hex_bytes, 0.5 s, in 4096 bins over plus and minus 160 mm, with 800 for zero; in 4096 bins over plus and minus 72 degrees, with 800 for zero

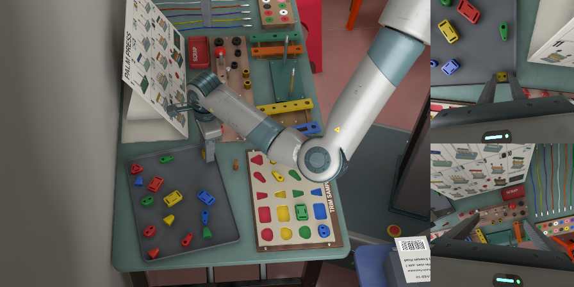R -16 1052 1276, 0 100 0, 32 0 95, 128. L -43 1288 943, 0 100 -1, -32 0 95, 34. Camera 2029, -1 80 60, 100 2 0

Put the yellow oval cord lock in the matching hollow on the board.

8008008008008008000007B072A5887FD80480DC3D
